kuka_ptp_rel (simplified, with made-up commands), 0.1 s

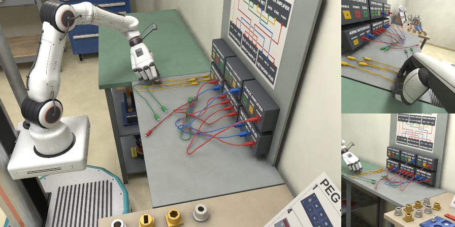R joints -49 25 95 -69 100 131, 541 285 15, 39 -2 -92, -5 -100 0, 3, tips 24 49 155, 26 84 157, 9 62 105, -14 57 94, -30 56 85. Torso joints 320. Base. Camera 428 -953 775, 11 78 -62, 99 -16 -3

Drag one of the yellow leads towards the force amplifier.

PTP_REL {A1 0.02, A2 0.38, A3 0.13, A4 0.18, A5 -0.55, A6 0.55}
GRIP(2.8)
